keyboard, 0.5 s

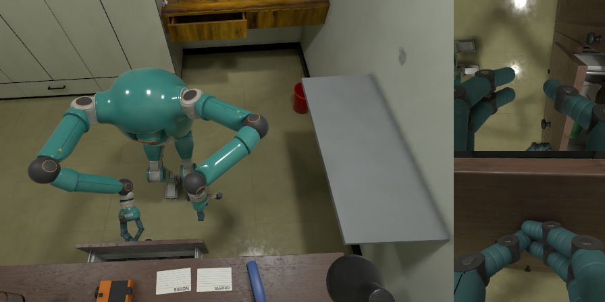R -455 1124 259, 14 56 -82, -99 1 -17, 0, tips 0 -6 145, 12 1 143, -12 3 146. L -140 963 336, -1 100 -1, 2 -1 -100, 28, tips 0 23 145, 12 -22 146, -12 -22 147. Base. Camera 1840, -4 85 53, 100 5 0

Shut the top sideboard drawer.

R> r1 s26 k3 index 0 1 0
